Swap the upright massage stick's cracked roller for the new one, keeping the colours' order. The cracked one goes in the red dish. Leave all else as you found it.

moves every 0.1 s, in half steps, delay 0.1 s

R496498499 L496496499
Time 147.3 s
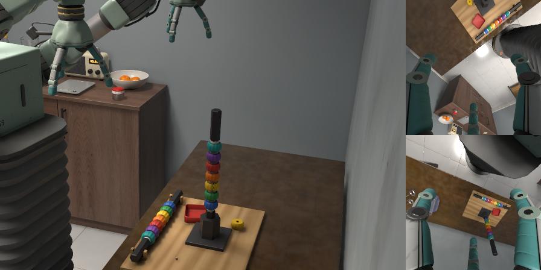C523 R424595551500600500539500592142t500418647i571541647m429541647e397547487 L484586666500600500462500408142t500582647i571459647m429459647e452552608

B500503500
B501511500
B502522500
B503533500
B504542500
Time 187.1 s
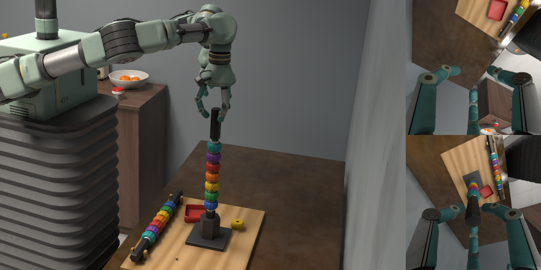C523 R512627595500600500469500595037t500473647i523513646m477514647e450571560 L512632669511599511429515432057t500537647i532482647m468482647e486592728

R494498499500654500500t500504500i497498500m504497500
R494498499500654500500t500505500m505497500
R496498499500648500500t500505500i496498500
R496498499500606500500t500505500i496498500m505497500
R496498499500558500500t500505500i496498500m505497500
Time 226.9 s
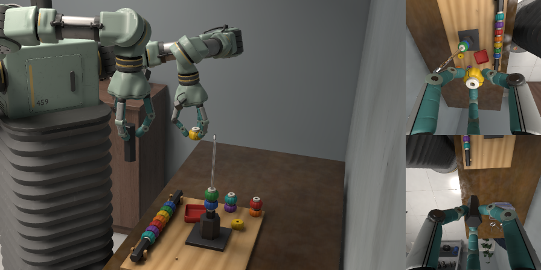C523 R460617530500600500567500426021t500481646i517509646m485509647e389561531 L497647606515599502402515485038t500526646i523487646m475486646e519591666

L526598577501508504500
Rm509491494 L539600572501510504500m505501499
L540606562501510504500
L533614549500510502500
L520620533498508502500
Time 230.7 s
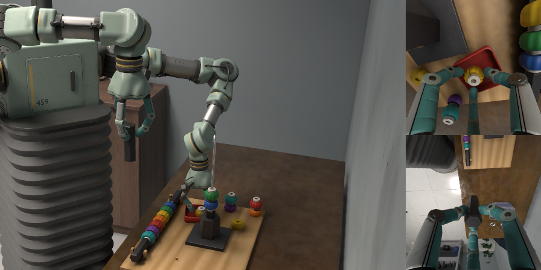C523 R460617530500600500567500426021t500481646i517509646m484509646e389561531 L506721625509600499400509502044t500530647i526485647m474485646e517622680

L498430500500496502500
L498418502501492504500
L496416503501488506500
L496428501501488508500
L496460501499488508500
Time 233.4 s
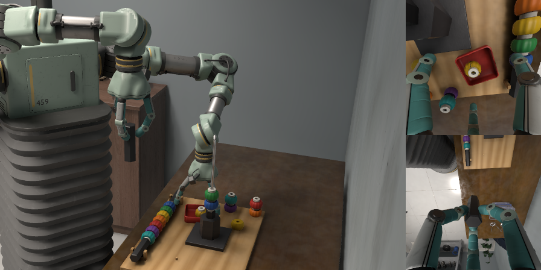C523 R460617530500600500567500426021t500481646i517509646m484509646e389561531 L506714625500600500401500488142t500581647i570460647m430459647e516618684

Lt500491499i491505499m509505499
Lt500494500i491505500m509506500
Rm510492495 Lt500495500i491505500m510506500
Lt500495500i490506500m510506500
Lt500494500i491506500m510506500
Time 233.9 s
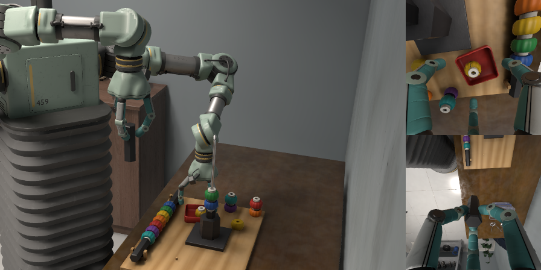C523 R460617530500600500567500426021t500481646i517509646m484509647e389561531 L506714625500600500401500488111t500565647i554469647m446469647e516618684

Lt500493500i491506500m510506500
Lt500492500i490506500m510506500
Lt500492500i490505497m510506496
Lt500491500i490505493m511506492
Lt500491500i489506489m511506487
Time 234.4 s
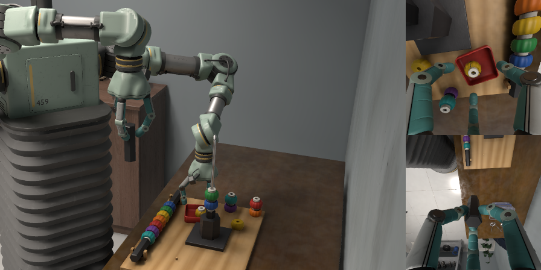C523 R460617530500600500567500426021t500481646i517509646m484509647e389561531 L506714625500600500401500488081t500555647i540477646m461478646e516618684

Lt500491498i489506488m510506489
Lt500488492i490506492m509505493
Lt500488489i492505496m503502498
Lt500488488i497502499m505503499
Lt500490493i497502500m503502500
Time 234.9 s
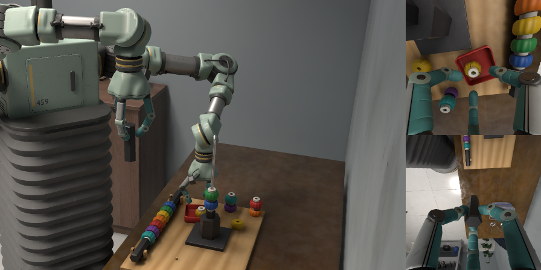C523 R460617530500600500567500426021t500481646i517509646m484509647e389561531 L506714625500600500401500488047t500538640i524486633m475486633e516618684

Lt500492496
Lt500494499
Lt500504503i497502499m503502499
Lt500507503i499500500m501500500
Lt500498499
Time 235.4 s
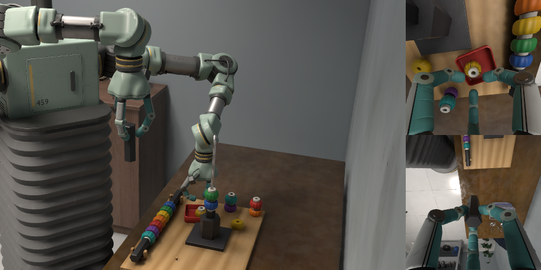C523 R460617530500600500567500426021t500481646i517509646m484509647e389561531 L506714625500600500401500488035t500527633i521488633m479488632e516618684

Li501499500
hold
Lt500497499
Lm499500500
hold
hold
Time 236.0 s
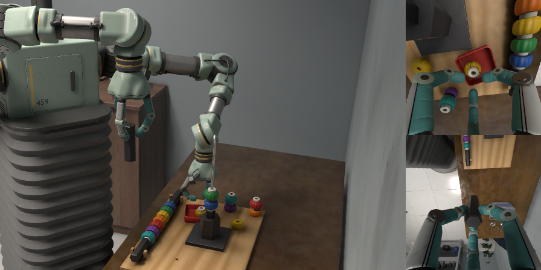C523 R460617530500600500567500426021t500481646i517509646m484509647e389561531 L506714625500600500401500488033t500524632i521488633m479488632e516618684

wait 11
L498502500
L498512500
L496522501
L496528501
L496530499
L496530501
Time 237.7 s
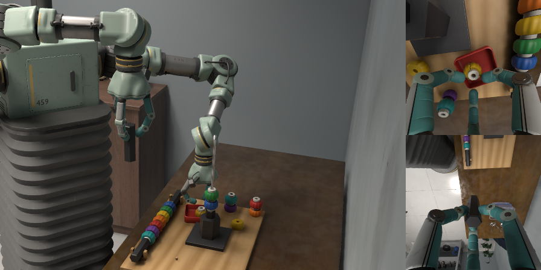C523 R460617530500600500567500426021t500481646i517509646m484509647e389561531 L506718625500600500401500488033t500524632i521487633m479488633e516620683

L498526500
L498516500
hold
hold
Lt500495500i496503500m504502500
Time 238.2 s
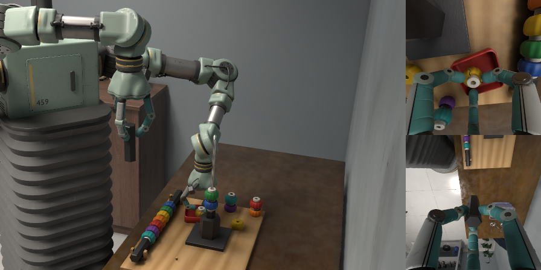C523 R460617530500600500567500426021t500481646i517509646m484509647e389561531 L505723625500600500401500488033t500524632i521487633m479488633e517622681

hold
Li496503500m504502500
Lt500497500i496502500m504502500
Lt500497500i496502500m504502500
Lt500497500i495502500m504502500
